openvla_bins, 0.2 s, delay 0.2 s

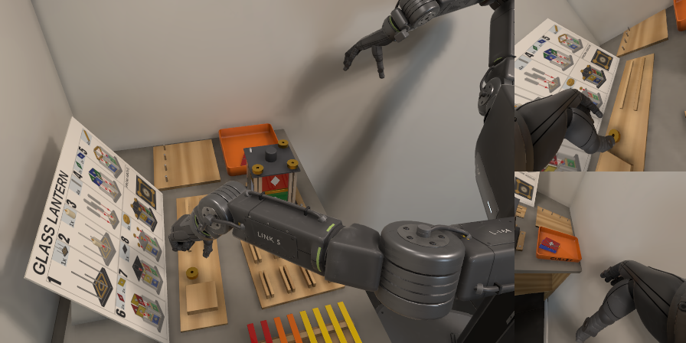R 286 -271 1021, 1 77 63, -85 -33 42, 81, tips 13 -10 103, 18 89 104, 3 90 105, -11 90 102, -24 88 86. L -124 156 773, 2 77 64, 86 31 -40, 22, tips 12 -16 104, 12 -64 105, 6 -37 62, -9 -34 56, -18 -33 50. Base. Camera 695, -1 -77 -64

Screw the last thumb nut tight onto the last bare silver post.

128 128 128 128 128 128 255 128 128 128 128 128 128 128 128 128 128 128 128 128 128 128 127 132 130 128 128 128 70 128 128 128 128 128 128 128 128 128 128 128 128 128 128 128 128 128 128
